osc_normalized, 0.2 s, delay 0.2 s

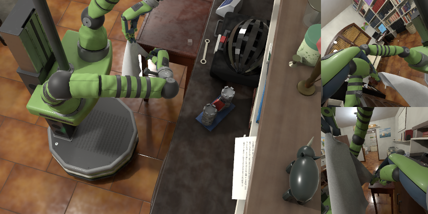R 449 -53 1331, -64 36 -68, 17 93 34, 0, tips 16 44 145, 14 53 145, 6 33 70. L 403 -97 1492, 0 -36 -93, 73 63 -25, 0, tips 16 -32 147, 15 -43 145, 7 -36 67. Camera 739 -908 2548, -13 47 -88, 96 28 1

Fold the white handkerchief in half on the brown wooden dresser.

[0.000, 0.000, 0.000, 0.000, 0.000, 0.000, 1.00, 0.000, 0.000, 0.000, 0.000, 0.000, 0.000, 0.000, 0.000, 0.000, 0.000, 0.000, 0.000, 0.000, 0.000, 0.000, 1.00, 0.000, 0.000, 0.000, 0.000, 0.000, 0.000, 0.000, 0.000, 0.000]
